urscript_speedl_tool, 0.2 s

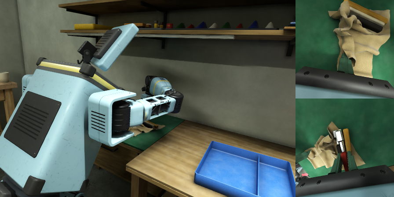R 20 421 1200, -9 100 0, 70 6 71, 17. L -106 496 1093, 31 87 38, 79 -1 -62, 0. Base. Camera 513, 1 27 96, 100 -5 0

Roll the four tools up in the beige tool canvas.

speedl(in_tool([-0.003, -0.014, -0.009, 0.47, -0.02, 0.01]), a=5) # right
rq_move(235) # right
speedl(in_tool([0.000, 0.000, 0.000, 0.00, 0.00, 0.00]), a=5) # left
rq_move(255) # left
set_base([0.002, 0.000, 0.00])
